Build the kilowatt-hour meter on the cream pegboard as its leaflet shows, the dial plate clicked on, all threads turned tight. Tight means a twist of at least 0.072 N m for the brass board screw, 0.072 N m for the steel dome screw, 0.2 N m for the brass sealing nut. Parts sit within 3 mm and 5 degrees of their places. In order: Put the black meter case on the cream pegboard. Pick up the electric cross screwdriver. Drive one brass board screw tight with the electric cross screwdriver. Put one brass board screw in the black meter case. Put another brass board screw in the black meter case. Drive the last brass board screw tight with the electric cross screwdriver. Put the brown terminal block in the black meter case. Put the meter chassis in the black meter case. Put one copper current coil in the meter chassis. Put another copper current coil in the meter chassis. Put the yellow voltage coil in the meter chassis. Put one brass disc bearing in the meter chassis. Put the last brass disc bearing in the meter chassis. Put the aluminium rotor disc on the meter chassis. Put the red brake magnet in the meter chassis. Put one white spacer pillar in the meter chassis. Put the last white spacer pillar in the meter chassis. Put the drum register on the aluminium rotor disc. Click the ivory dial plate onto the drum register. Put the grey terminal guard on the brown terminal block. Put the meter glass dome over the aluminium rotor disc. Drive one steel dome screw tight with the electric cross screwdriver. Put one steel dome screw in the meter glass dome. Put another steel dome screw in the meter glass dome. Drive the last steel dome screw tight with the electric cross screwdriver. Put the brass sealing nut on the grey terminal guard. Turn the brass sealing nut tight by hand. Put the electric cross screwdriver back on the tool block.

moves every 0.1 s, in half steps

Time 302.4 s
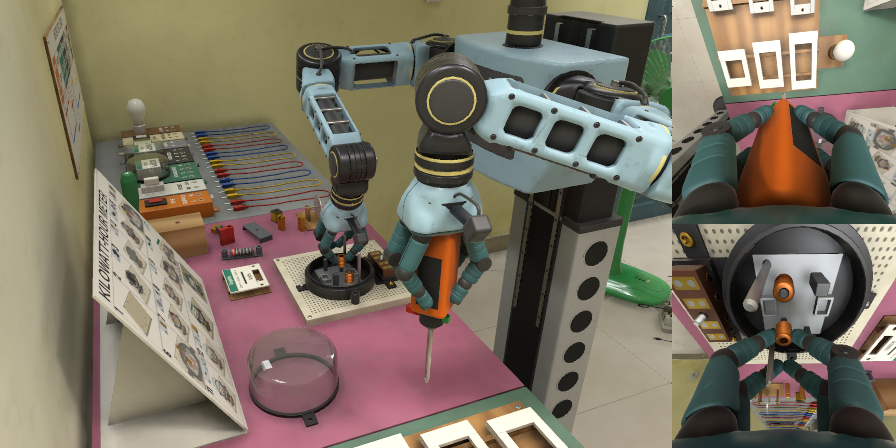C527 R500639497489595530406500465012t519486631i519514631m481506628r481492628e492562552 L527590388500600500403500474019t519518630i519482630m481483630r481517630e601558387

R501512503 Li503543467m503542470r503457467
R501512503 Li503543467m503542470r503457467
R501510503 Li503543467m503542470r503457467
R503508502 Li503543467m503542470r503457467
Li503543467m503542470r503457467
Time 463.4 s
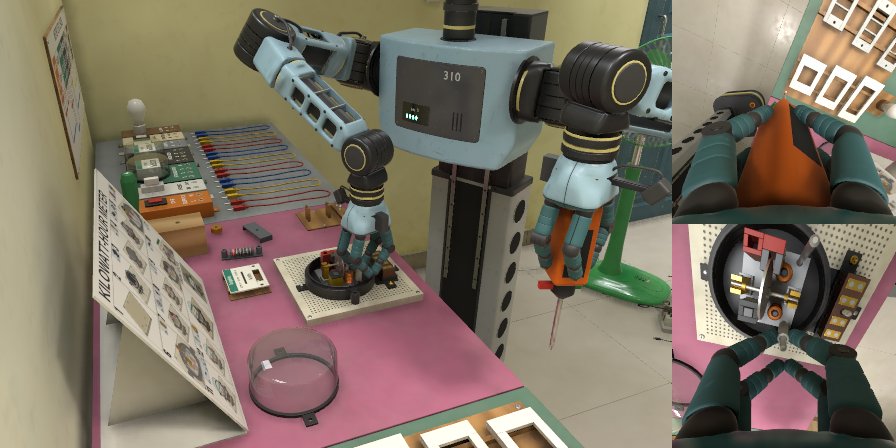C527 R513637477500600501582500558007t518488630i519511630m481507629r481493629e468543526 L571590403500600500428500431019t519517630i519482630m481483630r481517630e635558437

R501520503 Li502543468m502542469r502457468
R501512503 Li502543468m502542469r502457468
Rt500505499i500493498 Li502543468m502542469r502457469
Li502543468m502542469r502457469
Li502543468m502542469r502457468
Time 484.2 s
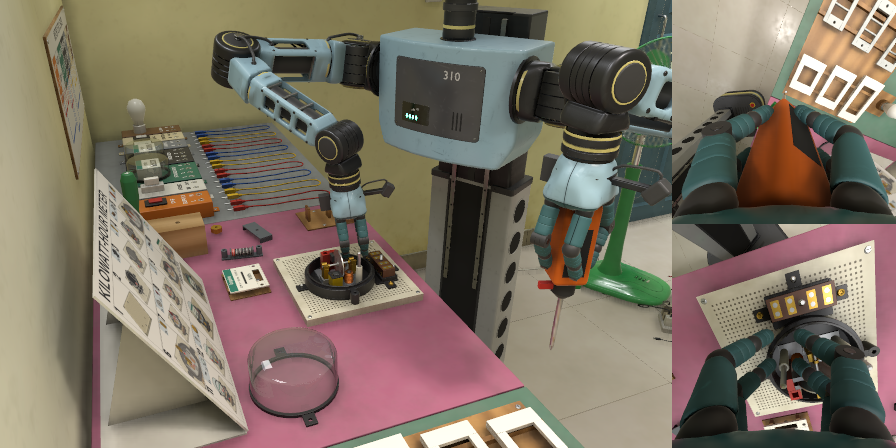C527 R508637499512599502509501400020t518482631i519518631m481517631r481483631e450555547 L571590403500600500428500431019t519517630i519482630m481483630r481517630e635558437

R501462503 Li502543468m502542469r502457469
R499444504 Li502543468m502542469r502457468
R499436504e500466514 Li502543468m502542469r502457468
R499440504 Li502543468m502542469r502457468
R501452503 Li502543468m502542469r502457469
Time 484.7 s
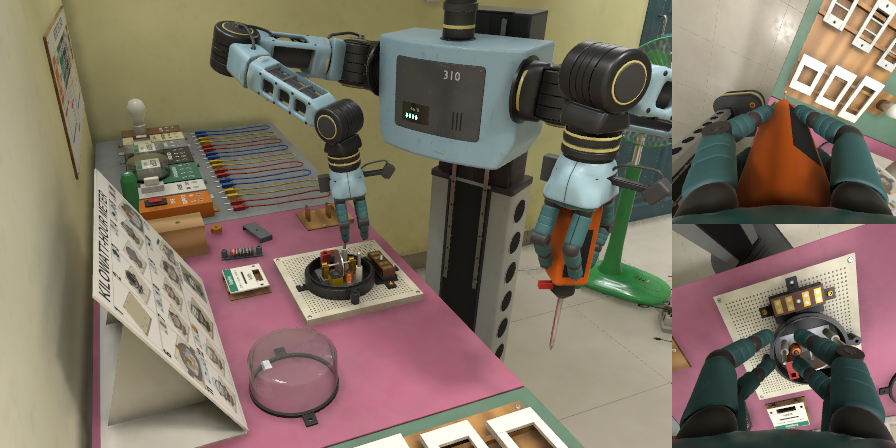C527 R508627499512599502509500400020t518482631i519518631m481517631r481482631e450550549 L571590403500600500428500431019t519517630i519482630m481483630r481517630e635558437

Li502543468m502542469r502457469
Li502543468m502542469r502457468
Li502543468m502542469r502457468
Li502543468m502542469r502457468
Li502543468m502542469r502457469
Li502543468m502542469r502457469
R491498506500504500500t500491500i500510500m500510500r500490500 Li502543468m502542469r502457468
R473496515500510500500t500479500i500522500m500522500r500478500 Li502543468m502542469r502457468
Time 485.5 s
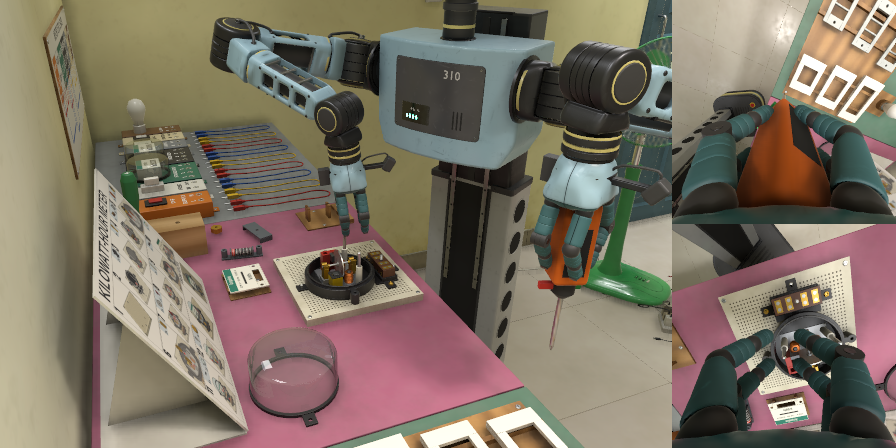C527 R508625499512599502509501400023t518480631i519519631m481519631r481481631e450549550 L571590403500600500428500431019t519517630i519482630m481483630r481517630e635558437

R446492526499524502500t500468500i500532500m500532500r500468500 Li502543468m502542469r502457468
R414490540501542503500t500471500i500530500m500530500r500470500 Li502543468m502542469r502457469
R390488550499562504500 Li502543468m502542469r502457469
R379486555501576506500t500492499m500511499e483502630 Li502543468m502542469r502457468
R379486555502584508500e492504624 Li502543468m502542469r502457468
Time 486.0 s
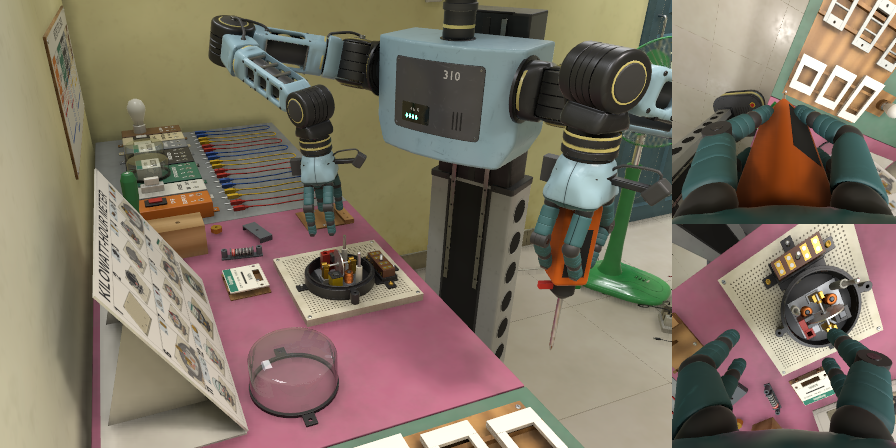C527 R492623505511599498480500402093t518445631i519554632m481554631r481446631e445549568 L571590403500600500428500431019t519517630i519482630m481483630r481517630e635558437

R383486553504586508500e500506612 Li502543468m502542469r502457468
R387488551504588508500 Li502543468m502542469r502457469
R387488551507588507500 Li502543468m502542469r502457469
R384492551507590507500 Li502543468m502542469r502457468
R381500552507590507500 Li502543468m502542469r502457468
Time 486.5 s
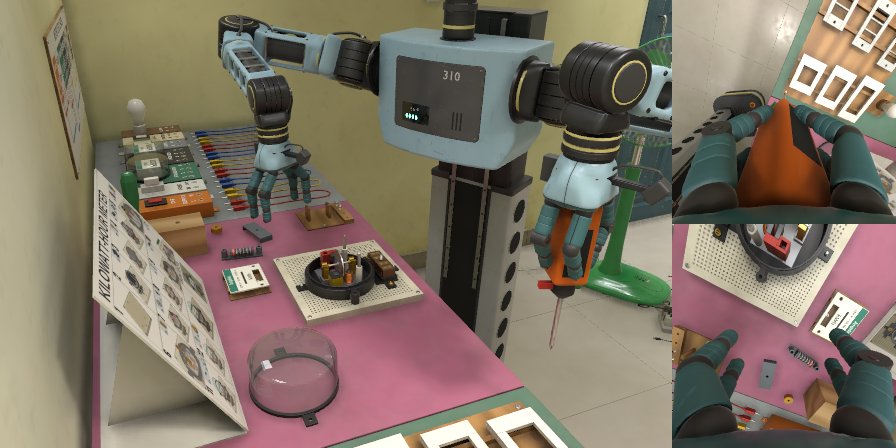C527 R472621513505600496434501425095t518444631i519555631m481556631r481445631e446552589 L571590403500600500428500431019t519517630i519482630m481483630r481517630e635558437

R381512552507588507500 Li502543468m502542469r502457468
R390534550507580505500 Li502543468m502542469r502457469
R407550543507568505500 Li502543468m502542469r502457469
R435562530505550503500 Li502543468m502542469r502457468
R463556518505534503500e498506496 Li502543468m502542469r502457468
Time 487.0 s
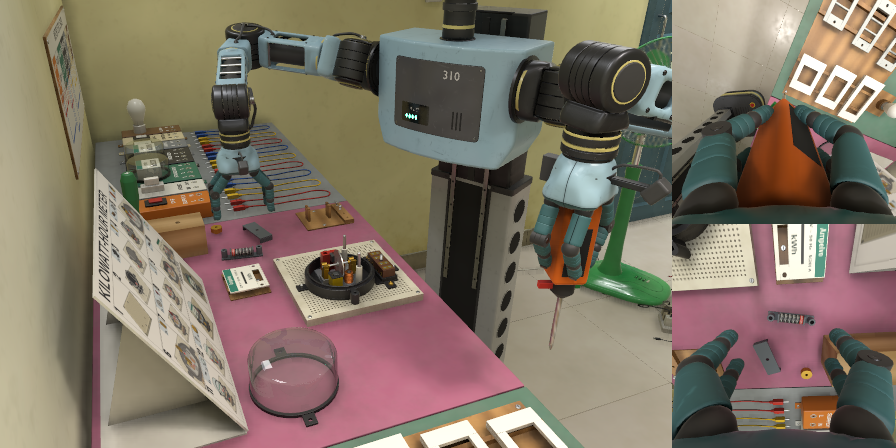C527 R450627522502600499404501472095t518444631i519555631m481556631r481445631e448557598 L571590403500600500428500431019t519517630i519482630m481483630r481517630e635558437

R483538510 Li502543468m502542469r502457468
Li502543468m502542469r502457469
Li502543468m502542469r502457469
R501502503499502502500 Li502543468m502542469r502457468
Li502543468m502542469r502457468
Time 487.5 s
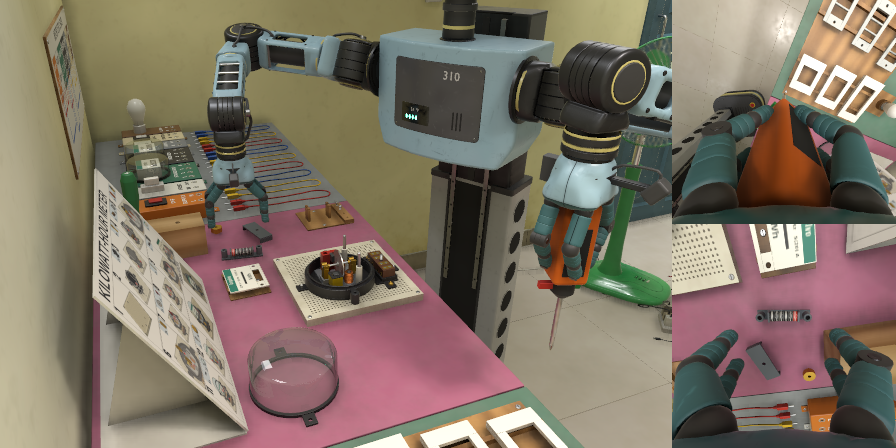C527 R447632523500600500402500480095t518444631i519555631m481556631r481445631e448557598 L571590403500600500428500431019t519517630i519482630m481483630r481517630e635558437

Li502543468m502542469r502457468
Li502543468m502542469r502457469
R502506501 Li502543468m502542469r502457469
R502522501 Li502543468m502542469r502457468
R503544499 Li502543468m502542469r502457468
R502570501e492522477 Li502543468m502542469r502457468
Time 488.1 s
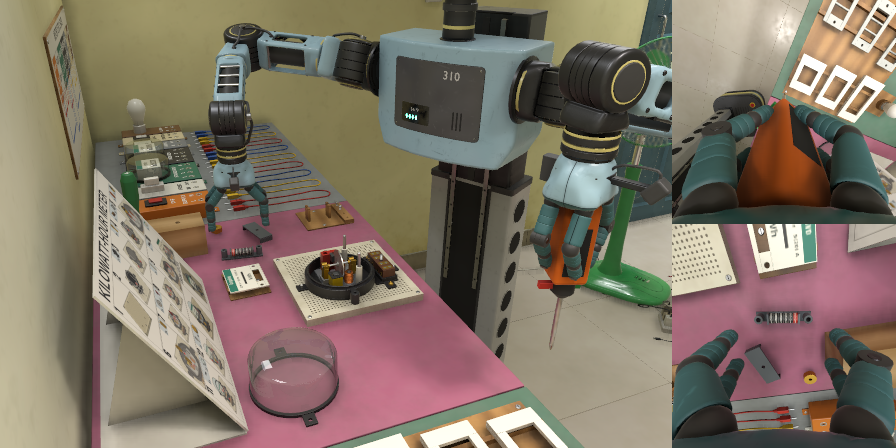C527 R448635523500600500402500481095t518444631i519555631m481556631r481445631e447558597 L571590403500600500428500431019t519517630i519482630m481483630r481517630e635558437

R500582500 Li502543468m502542469r502457469
R502578501 Li502543468m502542469r502457469
R501560503 Li502543468m502542469r502457468
Li502543468m502542469r502457468
R501516503 Li502543468m502542469r502457468
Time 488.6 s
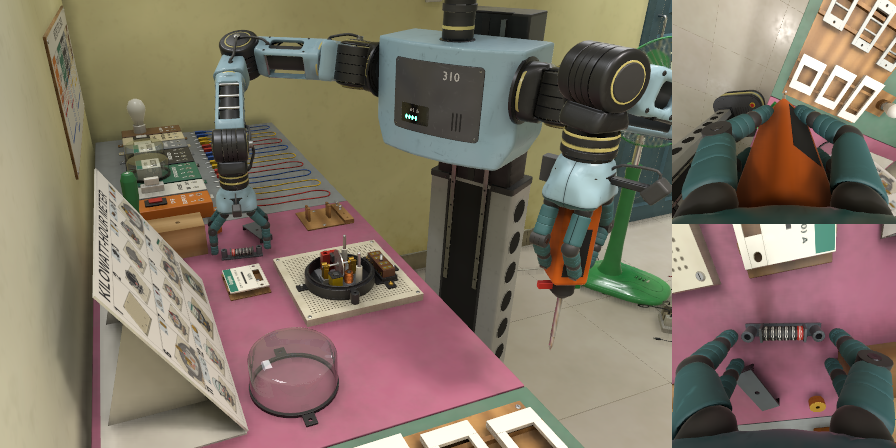C527 R448648523500600500402500481095t518444631i519555631m481556631r481445631e446562593 L571590403500600500428500431019t519517630i519482630m481483630r481517630e635558437

Li502543468m502542469r502457469
Li502543468m502542469r502457469
Li502543468m502542469r502457468
Li502543468m502542469r502457468
Rt500506500i500496500m500495500r500504500 Li502543468m502542469r502457468
R502500504 Li502543468m502542469r502457469
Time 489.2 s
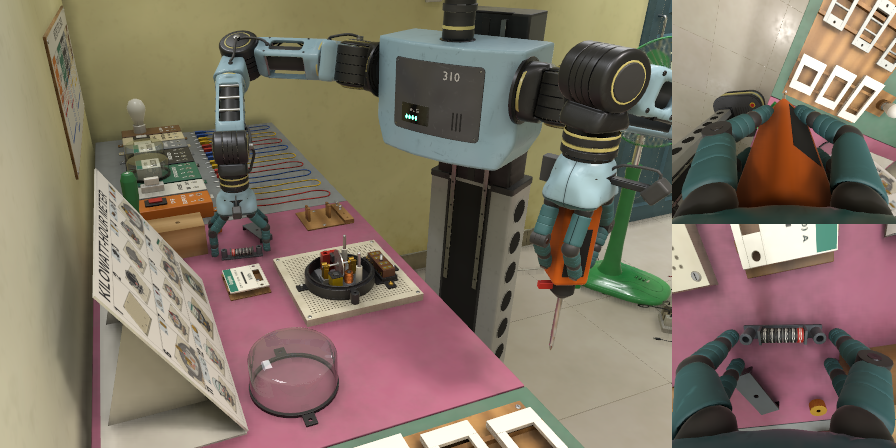C527 R447649523500600500402500481091t518447631i519554631m481554631r481446631e446562593 L571590403500600500428500431019t519517630i519482630m481483630r481517630e635558437

Rt500505500m500495500r500504500 Li502543468m502543469r502457469
Rt500505500i500496500m500495500r500505500 Li502543468m502542469r502457468
R501500503i500496500m500495500 Li502543468m502542469r502457468
Rt500501500i500501500m500499500r500501500 Li502543468m502542469r502457468
Rt500505501i500492501m500493501r500506501 Li502543468m502542469r502457469
Rt500511501i500483501m500485501r500515501 Li502543468m502543469r502457469
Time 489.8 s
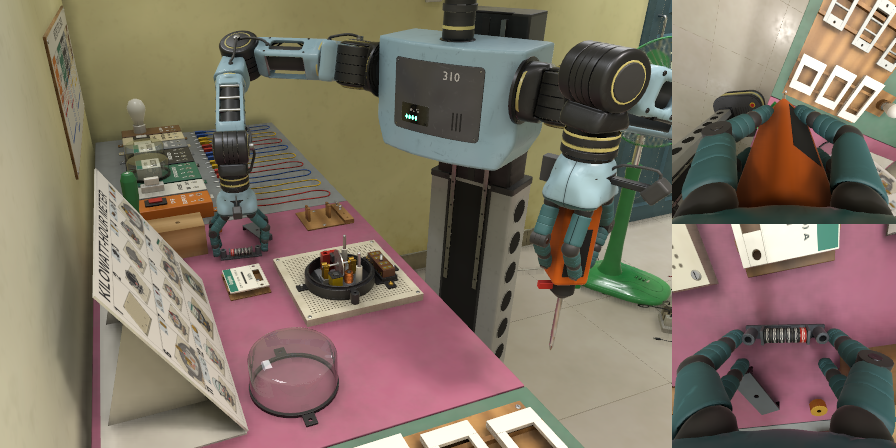C527 R448649523500600500402500481085t518451631i519552631m481548631r481451631e446562593 L571590403500600500428500431019t519517630i519482630m481483630r481517630e635558437

R501498503t500515500i500476500m500478500r500521500 Li502543468m502542469r502457468
R501494503m500483499 Li502543468m502542469r502457468
R501484503i500479500m500491499r500509499 Li502543468m502542469r502457468
R501464503t500510500i500485500m500503500r500498500 Li502543468m502543469r502457469
R509442497500504500500t500507500i500488500m500508500r500492500 Li502543468m502543469r502457469
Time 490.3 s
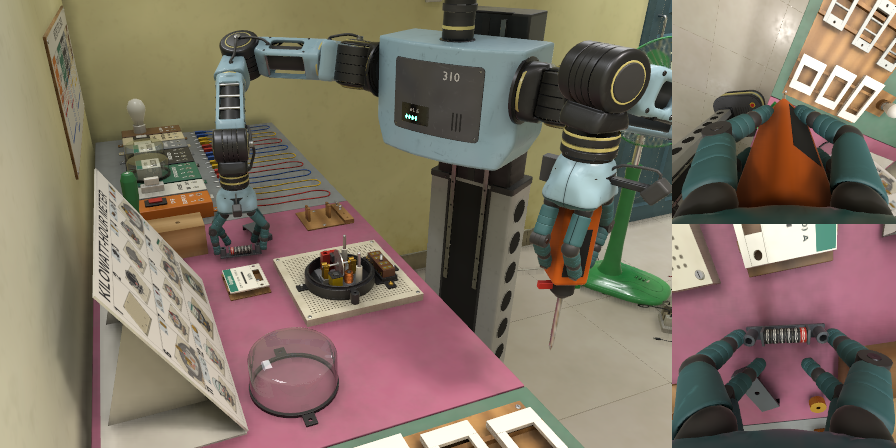C527 R448647523500600500402500481081t518453631i519551631m481529631r481470631e446562594 L571590403500600500428500431019t519517630i519482630m481483630r481517630e635558437

R529420486500516500500t500506500i500491500m500510500r500489500 Li502543468m502542469r502457468
R557412474500532500500t500504500i500492501m500509500r500490500 Li502543468m502542469r502457468
R587418458500552500500t500504500i500493501m500507500r500492500 Li502543468m502542469r502457468
R610432447500568500500t500503500i500494501m500506500 Li502543468m502543469r502457469
R621446441501578498500r500496499e485462409 Li502543468m502543469r502457469
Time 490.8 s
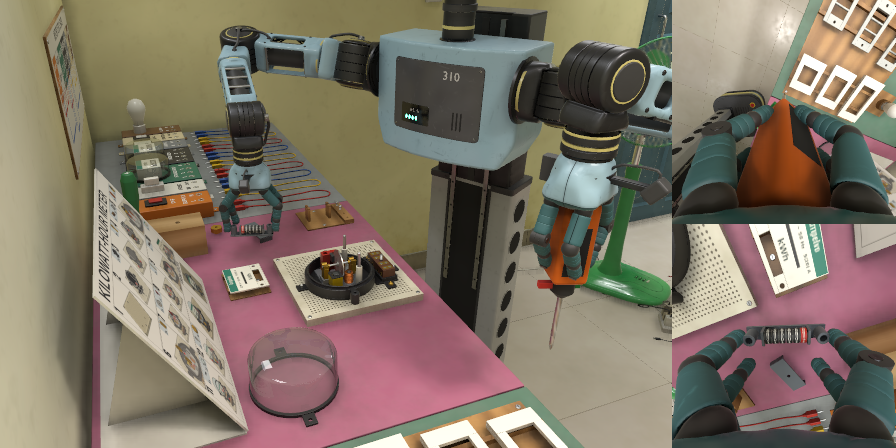C527 R459632517499600500400499504083t518453631i519552631m481540631r481458632e446558591 L571590403500600500428500431019t519517630i519482630m481483630r481517630e635558437

R623456442501582498500i500495500m500503500 Li502543468m502542469r502457468
R620460442501584498500m500502500r500498500 Li502543468m502542469r502457468
R619464444498586499500m500502500r500498500 Li502543468m502542469r502457468
R619466444498586499500t500503500 Li502543468m502543469r502457469
R622468443498586499500i500495501e518466379 Li502543468m502543469r502457469
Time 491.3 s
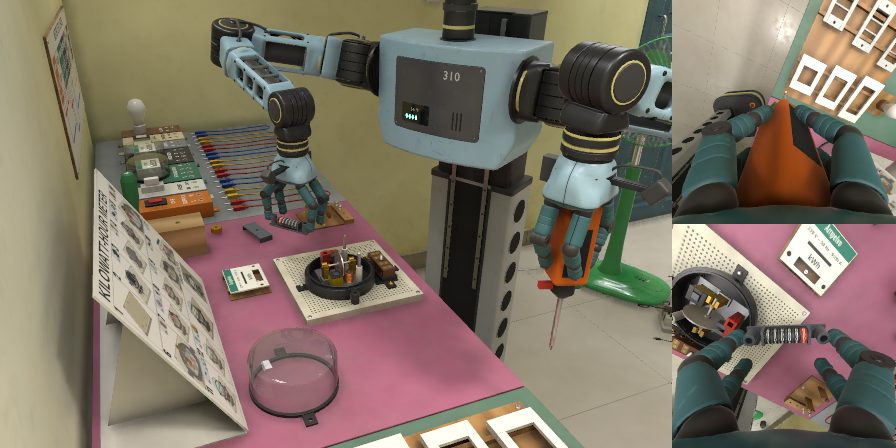C527 R479625507499600500414499552083t518453631i519552630m481543631r481455631e445551570 L571590403500600500428500431019t519517630i519482630m481483630r481517630e635558437

R627468440498584499500m500501500e531462371 Li502543468m502542469r502457468
R628472438499580497500 Li502543468m502542469r502457468
R624482440499570497500 Li502543468m502542469r502457468
R609498449499556497500 Li502543468m502543469r502457469
R580518465498540499500 Li502543468m502543469r502457469
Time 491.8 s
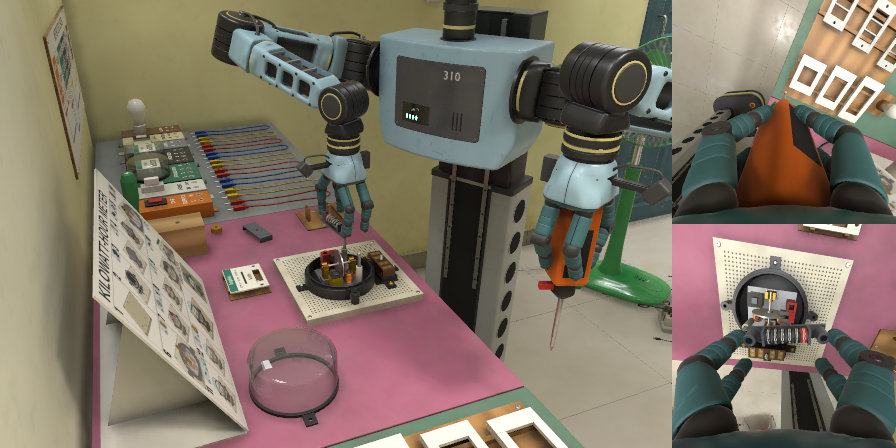C527 R505619494499600501455499590083t518453631i519552631m481544631r481454631e453545546 L571590402500600500428500431019t519517630i519482630m481483630r481517630e635558437

R547530481497524498500 Li502543468m502542469r502457468
R522526493 Li502543468m502542469r502457468
Rr500499500 Li502543468m502542469r502457468
Li502543468m502543469r502457469
Li502543468m502543469r502457469
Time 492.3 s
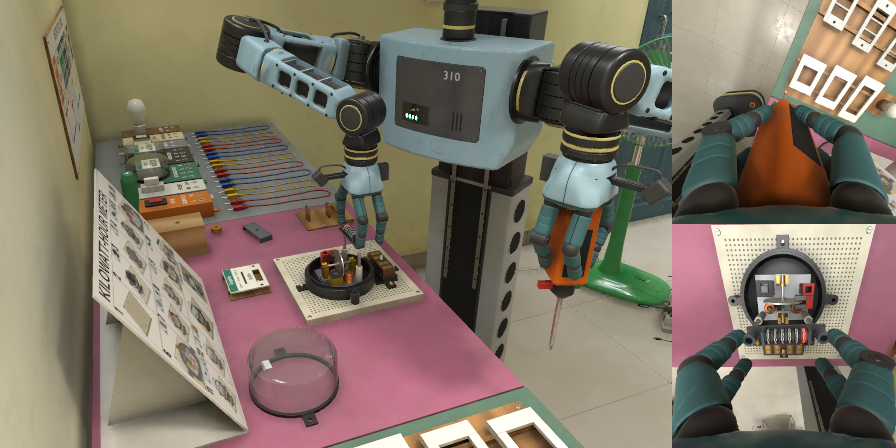C527 R511623491500600500465500594083t518453631i519552631m481544631r481454631e455546539 L571590403500600500428500431019t519517630i519482630m481483630r481517630e635558437

Li502543468m502542469r502457468
Li502543468m502542469r502457468
R502502501 Li502543468m502542469r502457469
R501504498499504502500 Li502543468m502543469r502457469
R502508497499506504500 Li502543468m502543469r502457468
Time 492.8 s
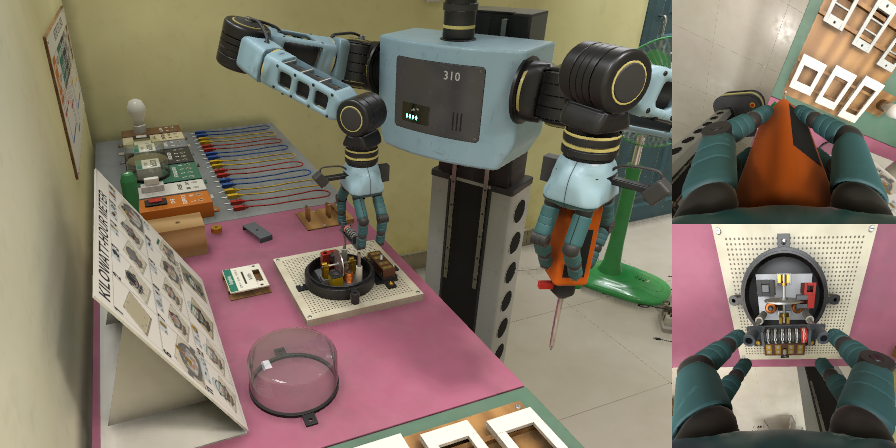C527 R511624491500600500466500594083t518453631i519552631m481544631r481454631e456547539 L571590403500600500428500431019t519517630i519482630m481483630r481517630e635558437

R502510497 Li502543468m502542469r502457468
Li502543468m502542469r502457469
R499508502 Li502543468m502542469r502457469
R499508504 Li502543467m502543468r502457468
R499508504 Li502543468m502543469r502457468
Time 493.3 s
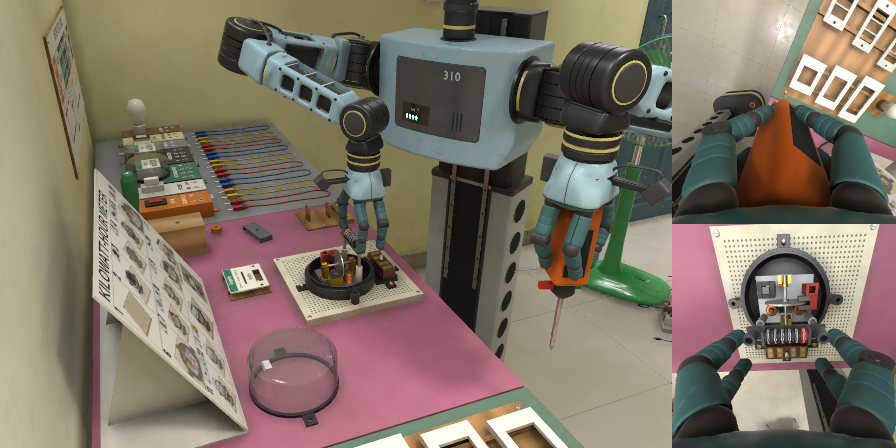C527 R511626490498600500468500595083t518453631i519552631m481544631r481454631e457547537 L571590403500600500428500431019t519517630i519482630m481483630r481517630e635558437

R501508503 Li502543468m502542469r502457468
R501510503 Li502543468m502542469r502457469
R501512503 Li502543468m502542469r502457469
R501514503 Li502543467m502543468r502457468
R501514503 Li502543468m502543469r502457468
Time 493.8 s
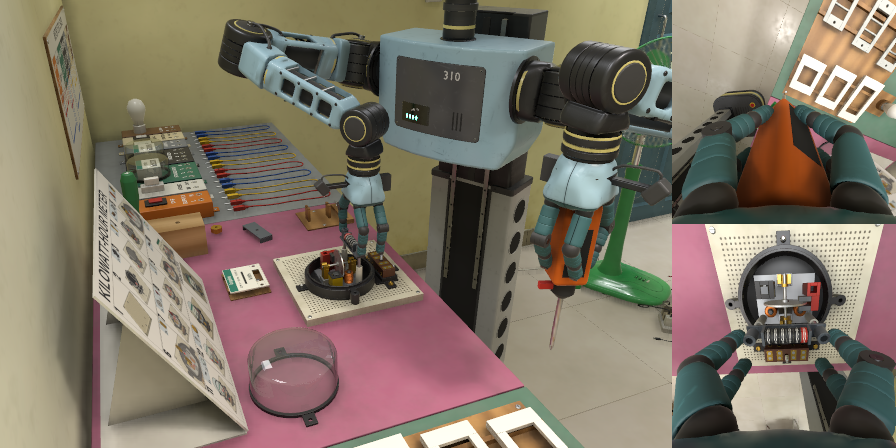C527 R512628490498600500468500595083t518453631i519552631m481544631r481454631e457548537 L571590403500600500428500431019t519517630i519482630m481483630r481517630e635558437

R501514503 Li502543468m502542469r502457468
R501514503 Li502543468m502542469r502457469
R501514503 Li502543468m502542469r502457469
R501514503 Li502543467m502543468r502457468
R501514503 Li502543468m502543469r502457468
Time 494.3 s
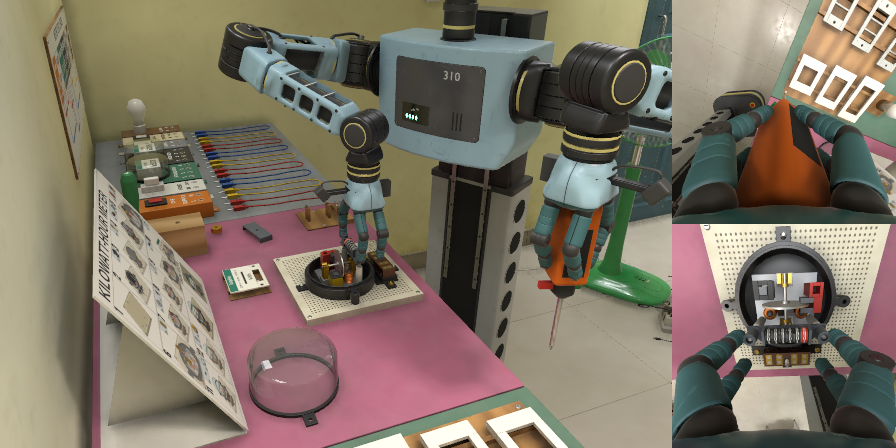C527 R512631490498600500468500595083t518453631i519553631m481544631r481454631e457550536 L571590403500600500428500431019t519517630i519482630m481483630r481517630e635558437

R501514503 Li502543468m502542469r502457468
R501512503 Li502543468m502542469r502457469
R501510503 Li502543468m502543469r502457469
Li502543467m502543468r502457468
Li502543468m502542469r502457468
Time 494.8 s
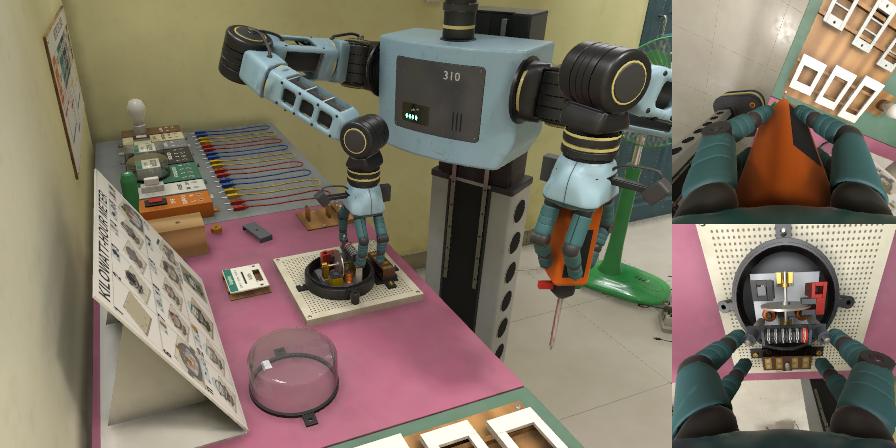C527 R512633490498600500468500595083t518453631i519553631m481544631r481454631e457551536 L571590403500600500428500431019t519517630i519482630m481483630r481517630e635558437

Li502543468m502542469r502457468
Li502543468m502542469r502457469
Li502543468m502543469r502457469
Li502543467m502543468r502457468
Rt500502500i500496500 Li502543468m502542469r502457468
Rt500501500i500498500 Li502543468m502542469r502457468
Rt500499500i500501500 Li502543468m502542469r502457469
Rt500497500i500503500m500503500r500497500 Li502543468m502543469r502457469
R499500504t500495500i500505500m500505500r500495500 Li502543467m502543468r502457468
Rt500494500i500505500m500509500r500493500 Li502543467m502542468r502457468
Ri500500501m500507500r500495500 Li502543468m502542469r502457468
Ri500496501 Li502543468m502542469r502457469
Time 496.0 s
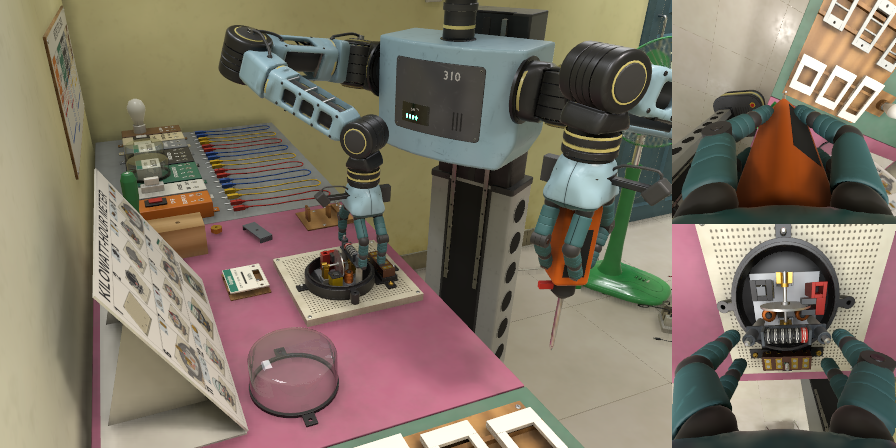C527 R512633490498600500468500595095t518446631i519558631m481552631r481448631e457551536 L571590403500600500428500431019t519517630i519482630m481483630r481517630e635558437

Li502543468m502543469r502457469
Ri500497500 Li502543467m502543468r502457468
Li502543468m502542469r502457468
Li502543468m502542468r502457468
Li502543468m502542469r502457469
R501482503 Li502543468m502543469r502457469
R499458502 Li502543468m502543469r502457468
R479436502 Li502543468m502542469r502457468
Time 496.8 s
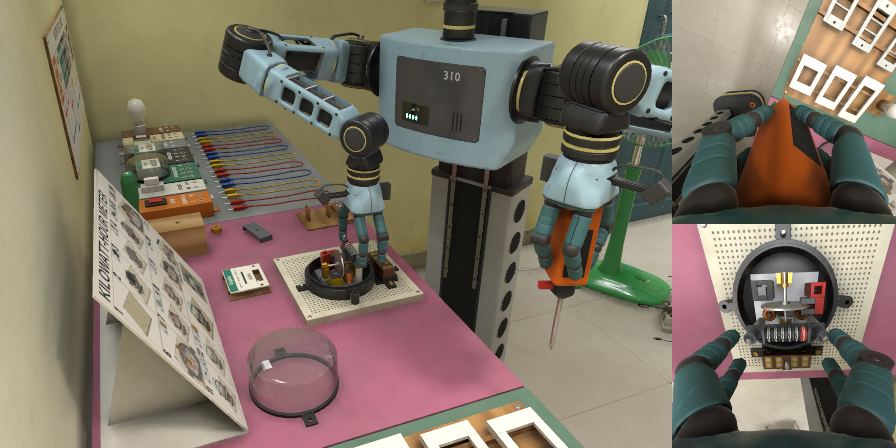C527 R511632490498600500468500595091t518446631i519554631m481553631r481447631e457550536 L571590403500600500428500431019t519517630i519482630m481483630r481517630e635558437

R453424504 Li502543468m502542468r502457468
R412446507 Li502543468m502543469r502457469
R378480508500498500500e459496584 Li502543468m502543469r502457469
R352514509501498498500e458514588 Li502543467m502542468r502457468
R342534510e463522584 Li502543468m502542468r502457468
